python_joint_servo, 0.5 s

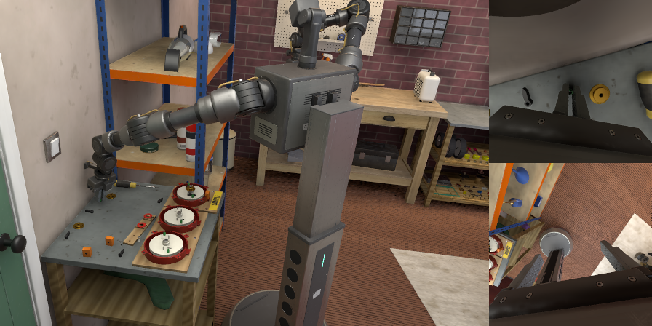R joints -29 137 39 127 -64 31 162, 411 -343 452, 0 0 -100, 0 -100 0, 110. L joints 58 47 -84 39 -47 -2 97, 578 597 20, 25 8 -97, 28 -96 -1, 8. Torso joints 921. Base. Camera -910 1109 949, 67 -60 -44, -63 -77 7
right.servo_j([-0.506, 2.394, 0.688, 2.211, -1.111, 0.543, 2.824])
right.gripper.move(0.110)
left.servo_j([1.005, 0.812, -1.469, 0.672, -0.816, -0.032, 1.694])
left.gripper.move(0.008)
torso.move(0.921)
base.move(0.000, 0.000, 0.000)

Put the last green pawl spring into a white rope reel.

right.servo_j([-0.504, 2.392, 0.688, 2.210, -1.112, 0.544, 2.823])
left.servo_j([1.021, 1.095, -1.441, 1.334, -0.912, -0.250, 1.925])
left.gripper.move(0.006)
